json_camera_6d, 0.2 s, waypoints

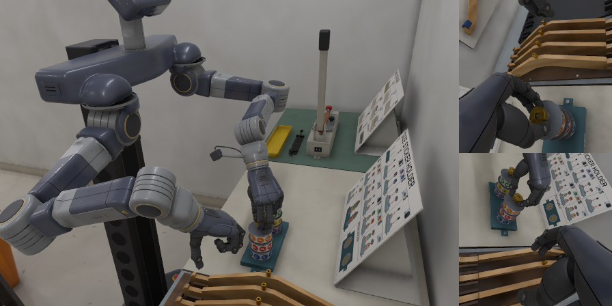R -27 210 735, 6 89 45, 83 -29 48, 65, tips 15 7 125, 24 87 125, 6 87 125, -10 40 66, -21 39 60. L 80 177 917, 5 89 45, -27 -42 87, 21, tips 20 -28 124, 23 -64 125, 6 -63 125, -10 -43 56, -22 -42 51. Base. Camera 697, -5 -89 -45
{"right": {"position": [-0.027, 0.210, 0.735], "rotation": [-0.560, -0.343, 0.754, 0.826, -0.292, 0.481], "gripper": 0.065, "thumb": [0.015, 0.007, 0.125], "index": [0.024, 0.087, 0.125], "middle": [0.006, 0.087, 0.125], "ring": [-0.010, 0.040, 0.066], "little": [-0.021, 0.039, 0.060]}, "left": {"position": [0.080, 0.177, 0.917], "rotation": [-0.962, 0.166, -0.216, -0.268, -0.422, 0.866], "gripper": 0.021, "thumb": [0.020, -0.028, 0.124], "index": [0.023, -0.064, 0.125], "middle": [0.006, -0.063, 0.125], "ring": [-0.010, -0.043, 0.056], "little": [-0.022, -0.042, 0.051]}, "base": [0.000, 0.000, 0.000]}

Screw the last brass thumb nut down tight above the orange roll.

{"right": {"position": [-0.027, 0.210, 0.735], "rotation": [-0.560, -0.342, 0.754, 0.826, -0.292, 0.481], "gripper": 0.065, "thumb": [0.015, 0.007, 0.125], "index": [0.024, 0.086, 0.125], "middle": [0.006, 0.087, 0.125], "ring": [-0.010, 0.040, 0.065], "little": [-0.021, 0.039, 0.060]}, "left": {"position": [0.081, 0.177, 0.917], "rotation": [-0.968, 0.159, -0.194, -0.244, -0.419, 0.875], "gripper": 0.005, "thumb": [0.013, -0.060, 0.111], "index": [0.022, -0.047, 0.119], "middle": [0.006, -0.050, 0.119], "ring": [-0.010, -0.043, 0.055], "little": [-0.022, -0.042, 0.051]}, "base": [0.000, 0.000, 0.000]}
